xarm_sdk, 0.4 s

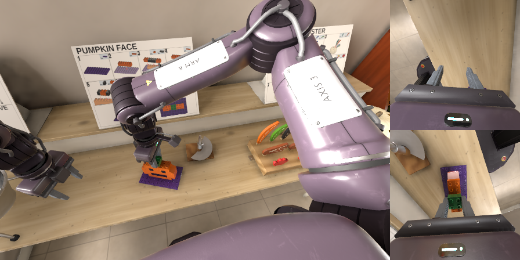R 426 10 129, 0 0 -100, -86 51 0, 30. L 427 280 128, 0 -1 -100, 88 -48 0, 56. Base. Camera 128 -25 607, 61 -22 -76, -34 -94 0
right.set_servo_cartesian([426.2, 10.2, 128.7, -179.9, -0.2, -120.9])
right.set_gripper_position(234)
left.set_servo_cartesian([426.6, 279.6, 127.9, 179.7, 0.2, 61.4])
left.set_gripper_position(435)
base.move(0.0, 0.0, 0.0)

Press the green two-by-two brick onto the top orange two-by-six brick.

right.set_servo_cartesian([425.8, 10.2, 123.3, -179.9, -0.2, -120.9])
right.set_gripper_position(1)
base.move(0.1, 0.1, 0.0)
